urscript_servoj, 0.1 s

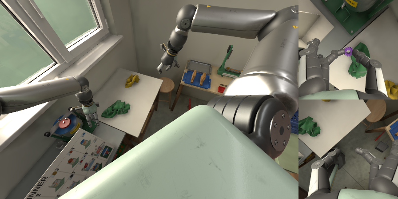R joints 129 72 -126 117 -76 0 -137, 500 -405 391, 25 0 -97, -1 -100 0, 37, tips 0 -28 145, 23 102 129, 0 26 146, -23 102 129. L joints 93 8 -127 75 -67 4 -32, 577 133 182, 4 23 -97, 98 -19 0, 17, tips 0 19 144, 23 -77 145, 0 -16 145, -23 -78 145. Torso joints 842. Base. Camera 115 -40 836, 46 -30 -84, -54 -84 0
servoj([2.2520, 1.2644, -2.1966, 2.0365, -1.3206, 0.0077, -2.3967]) # right
rq_move(180) # right
set_thumb([0.000, -0.028, 0.145]) # right
set_index([0.023, 0.102, 0.129]) # right
set_middle([0.000, 0.026, 0.146]) # right
set_ring([-0.023, 0.102, 0.129]) # right
servoj([1.6205, 0.1379, -2.2084, 1.3173, -1.1629, 0.0731, -0.5651]) # left
rq_move(221) # left
set_thumb([0.000, 0.019, 0.144]) # left
set_index([0.023, -0.077, 0.145]) # left
set_middle([0.000, -0.016, 0.145]) # left
set_ring([-0.023, -0.078, 0.145]) # left
set_torso([0.842])
set_base([0.000, 0.000, 0.0000])

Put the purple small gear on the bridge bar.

servoj([2.2516, 1.2643, -2.1966, 2.0379, -1.3201, 0.0065, -2.3952]) # right
set_middle([0.000, 0.027, 0.146]) # right
set_ring([-0.023, 0.102, 0.130]) # right
servoj([1.7313, 0.1807, -2.2450, 1.3615, -1.1284, 0.1173, -0.7641]) # left
rq_move(251) # left
set_thumb([0.000, 0.007, 0.140]) # left
set_index([0.023, -0.077, 0.146]) # left
set_middle([0.000, 0.000, 0.139]) # left
set_base([0.000, 0.000, 0.0003])
